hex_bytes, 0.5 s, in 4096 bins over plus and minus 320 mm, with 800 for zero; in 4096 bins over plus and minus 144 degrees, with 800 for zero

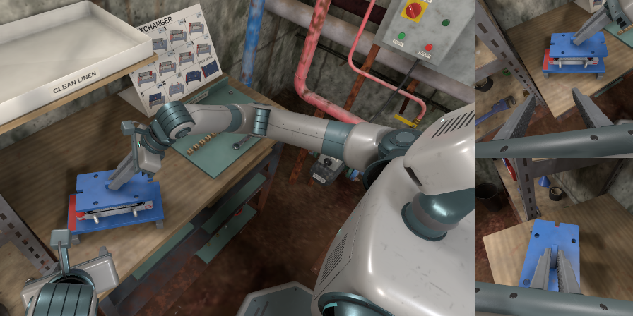R -246 708 502, -62 77 -16, -27 -1 96, 14. L -243 650 262, -28 77 58, 90 0 44, 76. Base. Camera 848, 8 75 65, 99 -11 0

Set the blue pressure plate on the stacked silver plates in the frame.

8157DA826800800800FFF8008008007FF8007FE680800800800
